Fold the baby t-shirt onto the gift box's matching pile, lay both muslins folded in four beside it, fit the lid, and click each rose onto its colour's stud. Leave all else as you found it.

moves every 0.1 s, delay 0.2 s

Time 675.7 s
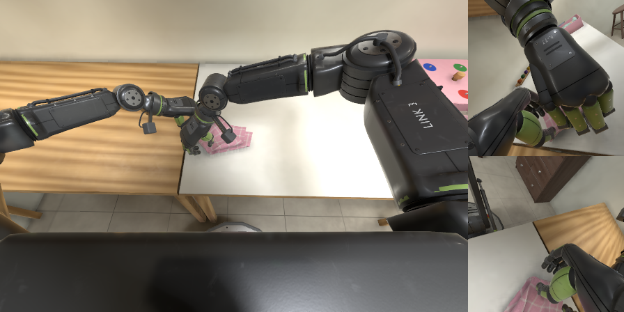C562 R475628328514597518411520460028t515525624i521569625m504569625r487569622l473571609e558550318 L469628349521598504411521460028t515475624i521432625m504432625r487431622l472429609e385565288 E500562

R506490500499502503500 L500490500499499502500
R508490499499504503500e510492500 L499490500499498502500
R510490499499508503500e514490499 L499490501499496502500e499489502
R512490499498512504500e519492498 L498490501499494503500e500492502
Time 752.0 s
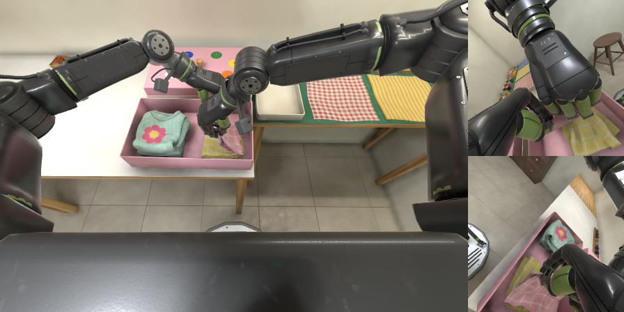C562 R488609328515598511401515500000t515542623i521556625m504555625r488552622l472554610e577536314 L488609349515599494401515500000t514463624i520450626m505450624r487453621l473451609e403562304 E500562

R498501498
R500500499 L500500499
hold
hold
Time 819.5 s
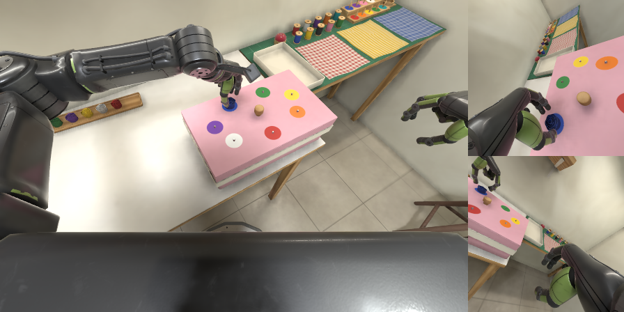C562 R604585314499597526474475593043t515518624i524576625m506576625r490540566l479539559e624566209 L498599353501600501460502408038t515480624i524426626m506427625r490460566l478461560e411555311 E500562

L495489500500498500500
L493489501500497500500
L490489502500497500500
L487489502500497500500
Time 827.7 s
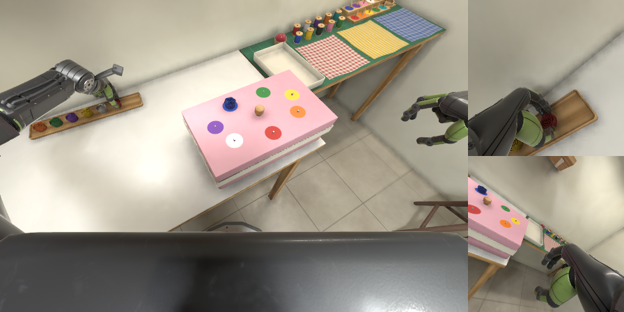C562 R604585314499597526474475593043t515518624i524576625m506576625r490540566l479539559e625566209 L387633383501600501543501410026t515474624i524434625m505432625r490458556l478459551e383565286 E500562

L499496500
L498495500
L498495499
L499494499
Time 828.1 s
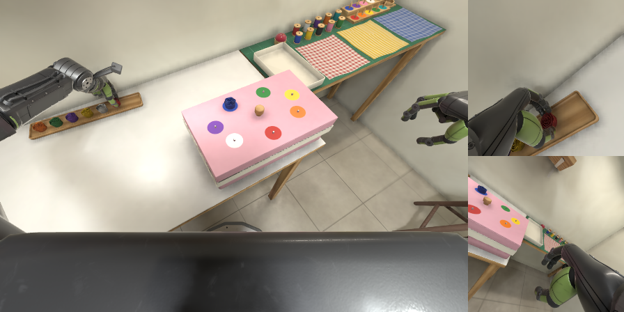C562 R604585314499597526474475593043t515518624i524576625m506576625r490540566l479539559e625566209 L387631383500600501543501410026t515474624i524434625m505432625r490457556l478459551e383563287 E500562

L500494499
L500494500
L500493500
L500491499
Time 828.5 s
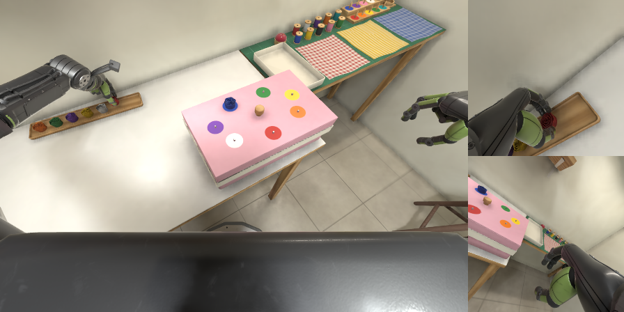C562 R604585314499597526474475593043t515518624i524576625m506576625r490540566l479539559e625566209 L386629383500600501543501410026t515474624i524434625m505432625r490457556l478459551e382563286 E500562

L501490498
L503489498
L505487498500501500500
L506486498500502500500
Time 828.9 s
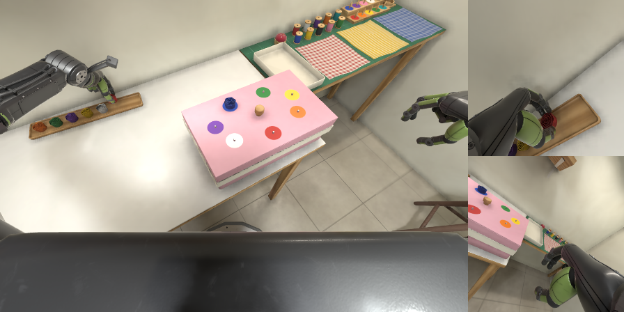C562 R604585314499597526474475593043t515518624i524576625m506576625r490540566l479539559e625566209 L386626383500600501543501410026t515474624i524434625m505432625r490457556l478459551e382562286 E500562

L507486497500503500500
L509485496500503500500
L510483495500503500500
L512483495500503500500
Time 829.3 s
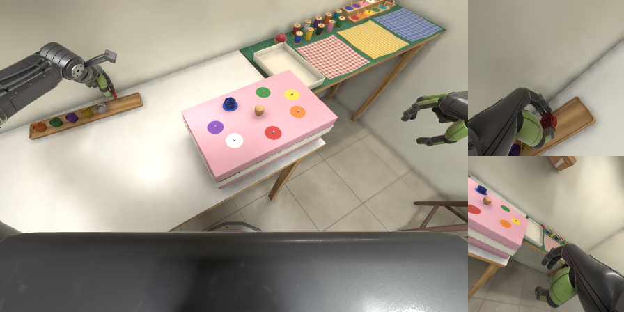C562 R604585314499597526474475593043t515518624i524576625m506576625r490540566l479539559e625566208 L389620382500600501540501408026t515474624i524434625m505432625r490457556l478459551e380560285 E500562

L514482494500503500500
L516482493500503499500
L518482493500503499500
L520482492500503500500
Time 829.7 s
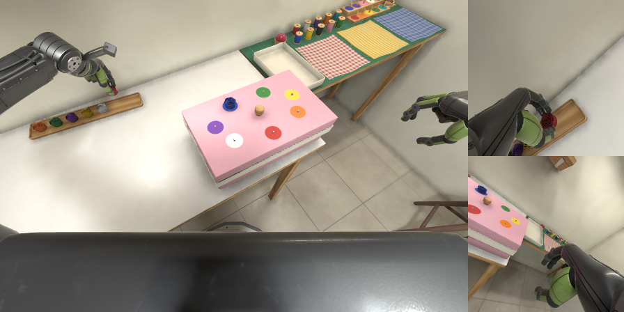C562 R604585314499597526474475593043t515518624i524576625m506576625r490540566l479539559e625566209 L395613380500600502536502407026t515474624i524434625m505432625r490457556l478459551e379557283 E500562

L521481492500505500500
L523481491499507500500
L526482490499507500500
L528482489500507500500
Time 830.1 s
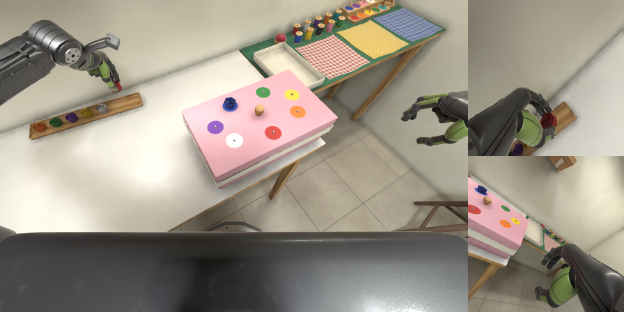C562 R604585314499597526474475593043t515518624i524576625m506576625r490540566l479539559e625566209 L404605376501600502530502405026t515474624i524434625m505432625r490457556l478459551e378555282 E500562

L530482488500507499500e500493501
L532484487500507499500e501491503
L535485487500508500500
L537486486499508500500t501476493
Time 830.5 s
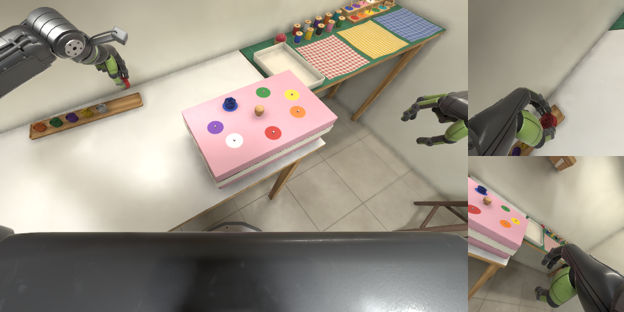C562 R604585314499597526474475593043t515518624i524576625m506576625r490540566l479539559e625566209 L416598371501600502520501402026t515474624i524434625m505432625r490457556l478459551e377553282 E500562

L539485485499507500500
L538488485500507500500
L525493490
L508497496t502473491i498512497m500514495
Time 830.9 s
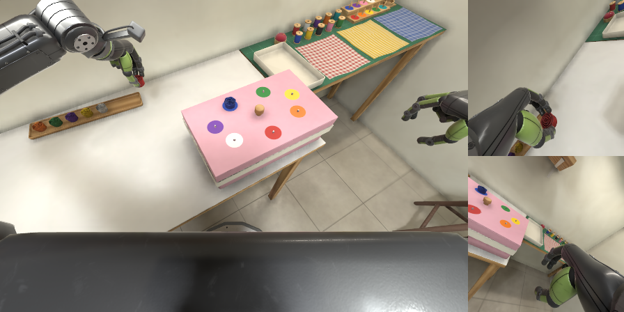C562 R604585314499597526474475593043t515518624i524576625m506576625r490540566l479539559e625565209 L432592365500600501509501400026t515474624i524434625m505432625r490457556l478459551e379550285 E500562

hold
hold
hold
hold
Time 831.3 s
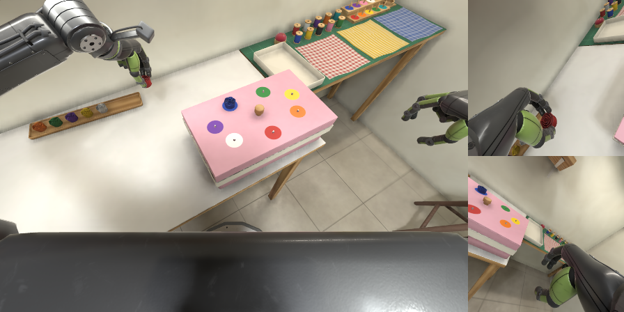C562 R604585314499597526474475593043t515518624i524576625m506576625r490540566l479539559e625565209 L436591363501600501507501400026t514474624i523434625m505432625r490457556l478459551e380550286 E500562

L499500500
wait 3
L519496492500504500500
L540492485500509500500
L549491481500511500500
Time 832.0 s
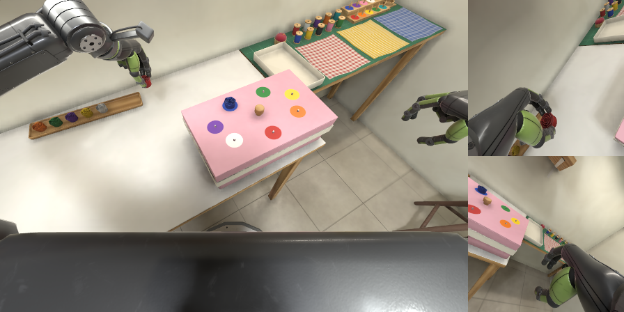C562 R604585314499597526474475593043t515518624i524576625m506576625r490540566l479539559e625565209 L437591363501600501506501400026t514474624i523434625m505432625r490457556l478459551e380550286 E500562

L550493481500511500500t503472490i499514496m500515494e516495519
L551494481500510500500e520493522
L551495480500510500500t503470489m500516494
L550497480500511500500
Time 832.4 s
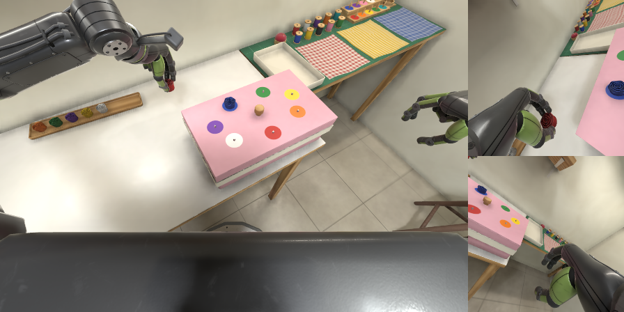C562 R604585314499597526474475593043t515518624i524576625m506576625r490540566l479539559e625566209 L458588355501600501490502400026t514474624i524434625m505432625r490457556l478459551e385550293 E500562

L549497481500511499500t502474491i497511496m500515494
L548499481499510499500t502478493i497509497m501513495
L546500482500509500500i498509497
L543500483500508500500
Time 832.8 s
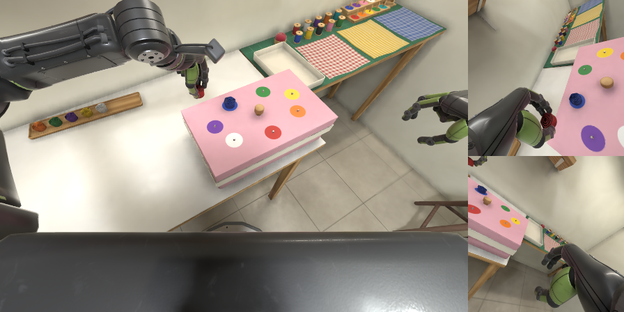C562 R604585314499597526474475593043t515518624i524576625m506576625r490540566l479539559e625565209 L480586347501600501475501403025t514473624i524435625m505431625r490457556l478459551e396548303 E500562

L541501484500506499500e533497517
L537502485500505499500
L535502486500505500500
L532504487500505500500
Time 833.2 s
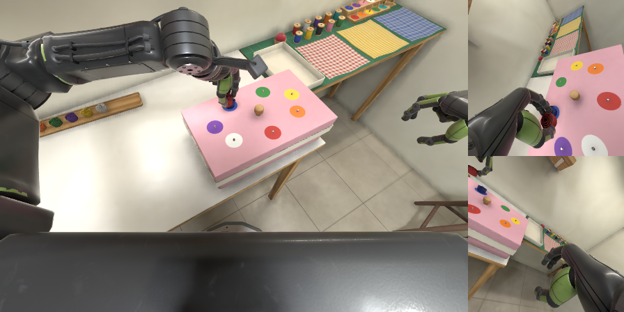C562 R604585314499597526474475593043t515518624i524576625m506576625r490540566l479539559e624566209 L498588340501600501465501406026t514473624i524434625m506431625r490457556l478459551e410549311 E500562

L530504488500505499500
L526504489500504499500
L523504490500504500500
L521504491501504500500
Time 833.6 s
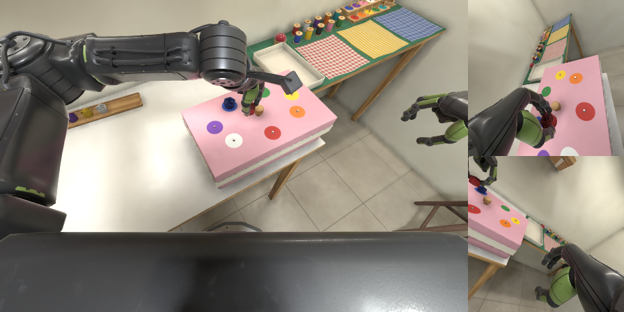C562 R604585314499597526474475593043t515518624i524576625m506576625r490540566l479539559e624566209 L512589334501600500458501409026t514473624i524434625m506431625r490457556l478459551e422550316 E500562

L518504492501504500500
L515504493500503499500t503477493e516499502
L512504494
L510504495
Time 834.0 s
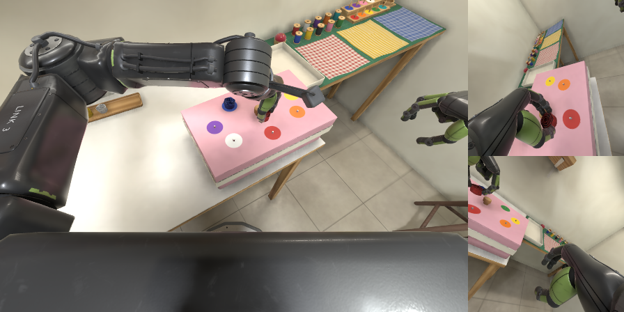C562 R604585314499597526474475593043t515518624i524576625m506576625r490540566l479539559e624566209 L521592331501600501453501412026t514473624i524434625m506431625r490457556l478459551e431551318 E500562

L507505496500501500500
L506503496
L504503497
L503503498
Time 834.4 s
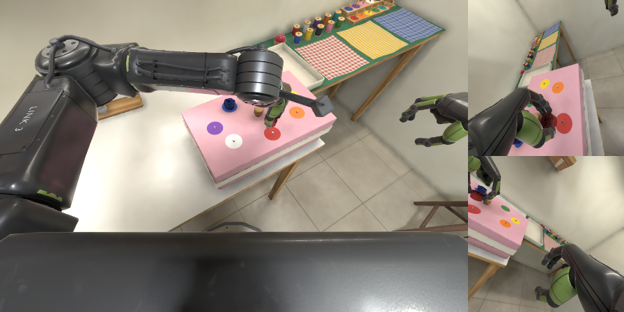C562 R604586314499597526474475593043t515518624i524576625m506576625r490540566l479539559e624566208 L526595329502600501452501412026t515474624i524434625m506431625r490457556l478459551e435552318 E500562

L502503498
L501502498
L501502498
L501502498
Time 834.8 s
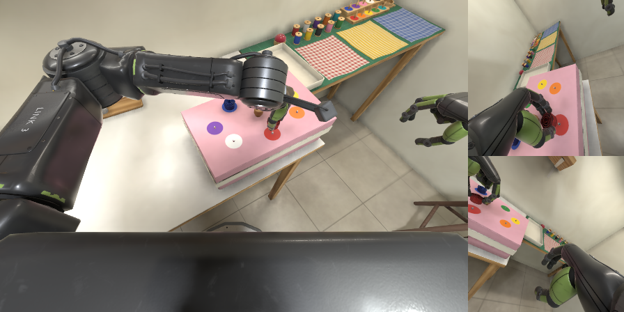C562 R604586314499597526474475593043t515518624i524576625m506576625r490540566l479539559e624566208 L527596328502600501452501412026t515474624i524434625m506431625r490457556l478459551e437553318 E500562

L500502499
L500501499500501500500
hold
L500500499t504477492
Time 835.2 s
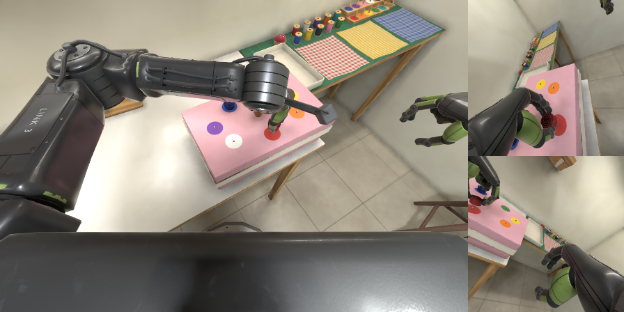C562 R604586314499597526474475593043t515518624i524576625m506576625r490540566l479539559e624566208 L528597328502600501452501412026t515474624i524434625m506431625r490457556l478459551e438554318 E500562

hold
hold
L499499499
hold
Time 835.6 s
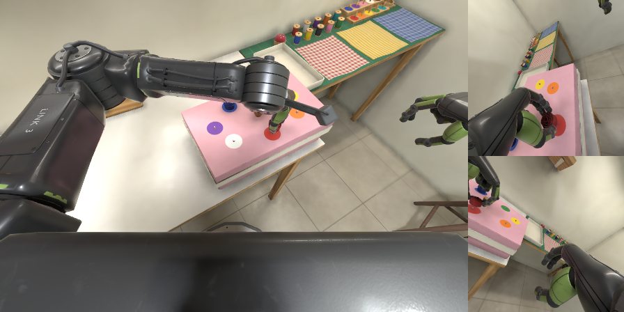C562 R604586314499597526474475593043t515518624i524576625m506576625r490540566l479539559e624566208 L528598328501600501451501413026t517473624i525434625m506431625r490457556l478459551e438554318 E500562

Lt501478493i497511497
hold
L498502499
L498505498
L498506497
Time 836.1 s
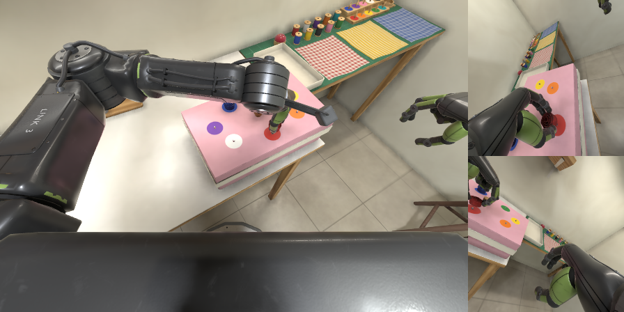C562 R604586314499597526474475593043t515518624i524576625m506576625r490540566l479539559e624566208 L528598328502600501451501413026t517473624i524434625m506431625r490457556l478459551e438554318 E500562

L499506498
L499506499t500478493
L499504499
L499502499
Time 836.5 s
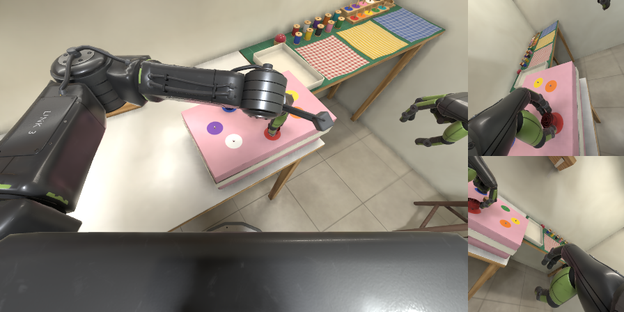C562 R604586314499597526474475593043t515518624i524576625m506576625r490540566l479539559e624566208 L528601327502600501451501413026t517473624i524434625m506431625r490457556l478459551e438556318 E500562

hold
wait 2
L499500500
L499502500
L499505499
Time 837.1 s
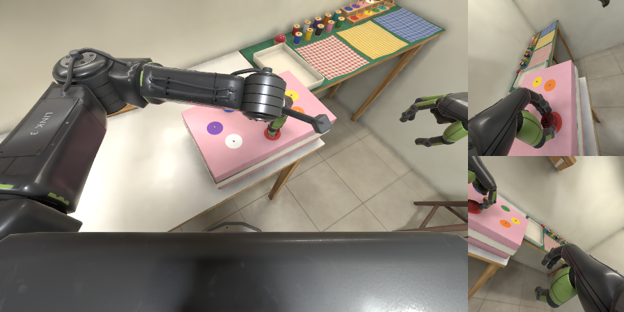C562 R604586314499597526474475593043t515518624i524576625m506576625r490540566l479539559e624566208 L528602327502600501451501413026t516474624i524434625m506431625r490457556l478459551e438557318 E500562

L499505499
L499505500t499478493i498511497
L499506500t500474491i498513496m499515494
Lt501471490i498514496m499516494
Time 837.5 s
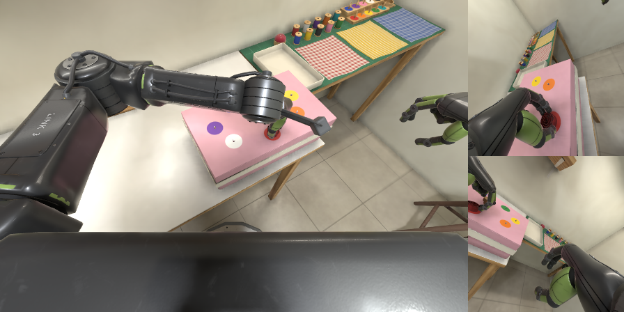C562 R604586314499597526474475593043t515518624i524576625m506576625r490540566l479539559e624566208 L528604327502600501451501413026t516474624i524434625m506431625r490457556l478459551e438558318 E500562

Lt501468487i498515495m500517493
L498505500
hold
L498505500
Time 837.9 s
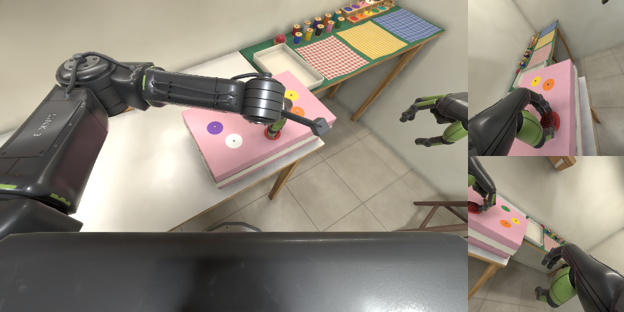C562 R604586314499596526474475593043t515518624i524576625m506576625r490540566l479539559e624566209 L528604327502600501451502413025t516473624i524435625m506432625r490457556l478459551e438558318 E500562

L498506500
hold
hold
hold
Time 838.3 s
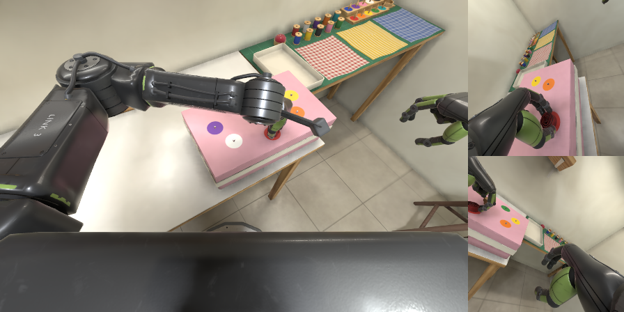C562 R604586314499596526474474593043t515518624i524576625m506576625r490540566l479539559e624566209 L528604327502600501451502413025t516473623i525435625m507432625r490457556l478459551e438559318 E500562

hold
L499501500
L498501500
L498501500
L498499500
hold
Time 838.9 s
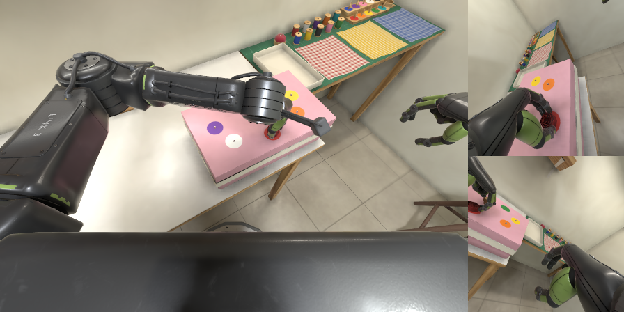C562 R604586314499597526474475593043t515518624i524576625m506576625r490540566l479539559e624566209 L528604327502600501451502413025t516473623i525435625m507432625r490457556l478459551e438558318 E500562

hold
hold
Lt501471489i497513496m499516494
Lt500478493i497509497m499513496l500499499
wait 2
L499499500t501476492i498511497m500514495
L499498499t501477493i498510497m500513495
hold
L499498499500500500500
hold
